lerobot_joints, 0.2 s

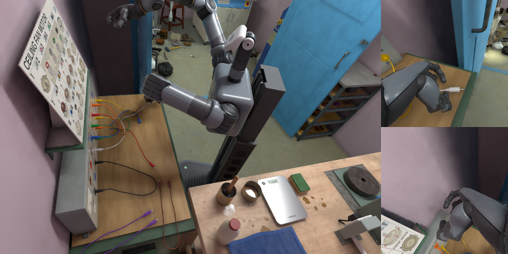R joints 132 74 -99 89 -83 61 -62, 629 -92 506, 49 66 -57, 67 -71 -24, 18, tips 17 23 107, 26 70 109, 6 44 75, -13 40 66. L joints 108 22 -108 96 -122 33 -68, 445 -181 35, -15 -33 -93, -95 32 4, 12, tips 17 -26 108, 26 -66 109, 6 -44 75, -13 -40 67. Torso joints 645. Base. Camera 258 825 951, -5 -67 -74, -98 -9 16
{"right_j1.pos": 131.7, "right_j2.pos": 73.7, "right_j3.pos": -98.5, "right_j4.pos": 89.3, "right_j5.pos": -83.3, "right_j6.pos": 61.5, "right_j7.pos": -62.4, "right_grip.pos": 19, "right_thumb_x.pos": 17.5, "right_thumb_y.pos": 22.5, "right_thumb_z.pos": 107.3, "right_index_x.pos": 26.1, "right_index_y.pos": 70.3, "right_index_z.pos": 109.0, "right_middle_x.pos": 5.6, "right_middle_y.pos": 43.9, "right_middle_z.pos": 74.7, "right_ring_x.pos": -13.1, "right_ring_y.pos": 39.9, "right_ring_z.pos": 66.4, "left_j1.pos": 107.7, "left_j2.pos": 22.3, "left_j3.pos": -108.2, "left_j4.pos": 96.5, "left_j5.pos": -121.9, "left_j6.pos": 32.6, "left_j7.pos": -67.9, "left_grip.pos": 13, "left_thumb_x.pos": 17.4, "left_thumb_y.pos": -26.0, "left_thumb_z.pos": 107.9, "left_index_x.pos": 25.7, "left_index_y.pos": -66.4, "left_index_z.pos": 109.3, "left_middle_x.pos": 5.6, "left_middle_y.pos": -43.6, "left_middle_z.pos": 75.0, "left_ring_x.pos": -13.1, "left_ring_y.pos": -39.9, "left_ring_z.pos": 67.0, "t1.pos": 645.0, "forward.pos": 0.0, "left.pos": 0.0, "turn_left.pos": 0.0}

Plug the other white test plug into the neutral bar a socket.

{"right_j1.pos": 131.8, "right_j2.pos": 73.7, "right_j3.pos": -98.5, "right_j4.pos": 89.4, "right_j5.pos": -83.4, "right_j6.pos": 61.5, "right_j7.pos": -62.3, "right_grip.pos": 19, "right_thumb_x.pos": 17.6, "right_thumb_y.pos": 23.2, "right_thumb_z.pos": 107.6, "right_index_x.pos": 26.4, "right_index_y.pos": 69.9, "right_index_z.pos": 108.5, "right_middle_x.pos": 5.6, "right_middle_y.pos": 43.9, "right_middle_z.pos": 74.5, "right_ring_x.pos": -13.3, "right_ring_y.pos": 39.9, "right_ring_z.pos": 66.5, "left_j1.pos": 106.2, "left_j2.pos": 20.3, "left_j3.pos": -109.1, "left_j4.pos": 93.8, "left_j5.pos": -123.0, "left_j6.pos": 31.3, "left_j7.pos": -68.1, "left_grip.pos": 9, "left_thumb_x.pos": 17.3, "left_thumb_y.pos": -27.5, "left_thumb_z.pos": 107.9, "left_index_x.pos": 25.7, "left_index_y.pos": -61.4, "left_index_z.pos": 109.3, "left_middle_x.pos": 5.6, "left_middle_y.pos": -43.6, "left_middle_z.pos": 75.1, "left_ring_x.pos": -13.3, "left_ring_y.pos": -39.9, "left_ring_z.pos": 67.1, "t1.pos": 645.1, "forward.pos": 0.0, "left.pos": 0.0, "turn_left.pos": 0.0}
